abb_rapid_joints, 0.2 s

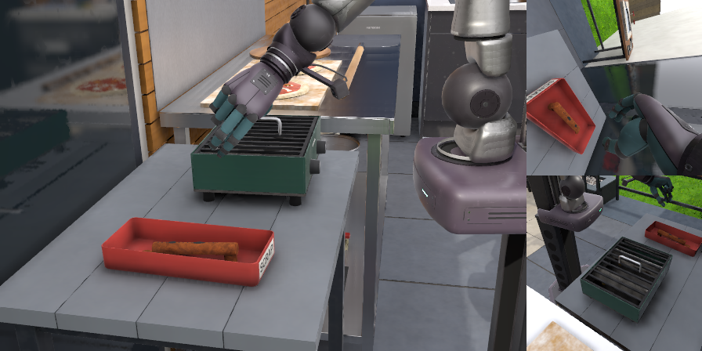R joints 1 3 6 127 -95 -24 21, 492 109 1036, 63 -14 -76, 23 97 0, 38, tips 15 20 124, 24 73 125, 6 73 125, -10 40 65, -22 40 59. Torso joints 661. Base. Camera 372 1033 1345, 6 -93 -37, -100 -5 -4
MoveAbsJ [0.6,2.7,5.6,126.7,-95.2,-24.3,20.8], vmax, fine, tool0;
g_MoveTo 37.5;
Set_thumb [14.8,20.5,124.2];
Set_index [23.7,72.9,125.3];
Set_middle [6.3,73.1,125.0];
Set_ring [-9.9,40.3,65.5];
Set_little [-21.7,39.5,59.0];
Set_torso [661.1];
Set_base [0.0,0.0,0.0];

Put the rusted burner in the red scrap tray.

Stop;
